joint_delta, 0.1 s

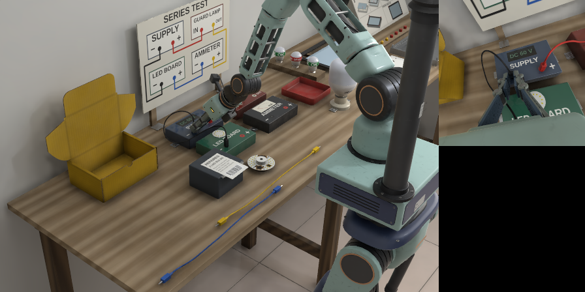R joints 14 54 11 110 1 -24 -12, 657 -34 67, 66 2 -75, 1 -100 -2, 11. Torso joints 437. Base. Camera -503 1221 1090, 55 -64 -54, -76 -65 0

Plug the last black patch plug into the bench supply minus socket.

R500500500500500500500519 B500500500
